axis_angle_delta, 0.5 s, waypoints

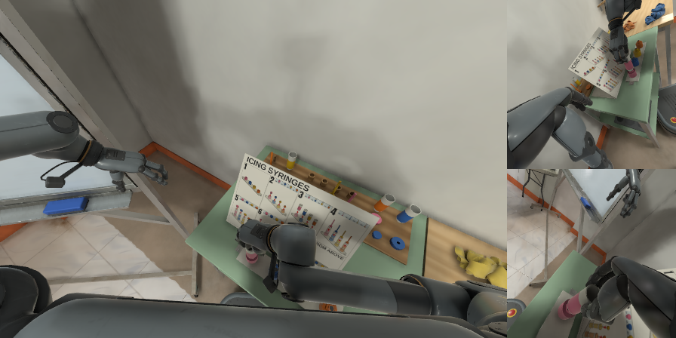R 289 19 141, -1 0 -100, 55 83 0, 28, tips 16 24 124, 25 68 125, 6 68 124, -14 43 56. L 419 349 254, 0 0 -100, -34 94 0, 96, tips 17 12 122, 29 -106 123, 6 -107 125, -13 -40 66. Base. Camera 125 3 725, 61 3 -79, 5 -100 0

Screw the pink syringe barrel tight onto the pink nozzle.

right position: 0.0 0.0 0.0; rotation: -0.01 -0.01 -1.00 60.1; gripper: 1.4; thumb: 0.4 2.1 -0.6; index: -0.1 -1.1 -0.3; middle: 0.0 -0.9 -0.3; ring: 0.0 0.0 0.0
left position: 0.0 0.0 0.0; rotation: 0.17 0.00 -0.99 0.3; thumb: 0.0 0.0 0.0; index: 0.0 0.0 0.0; middle: 0.0 0.0 0.0; ring: 0.0 0.0 0.0
base: 0.0 0.0 0.0
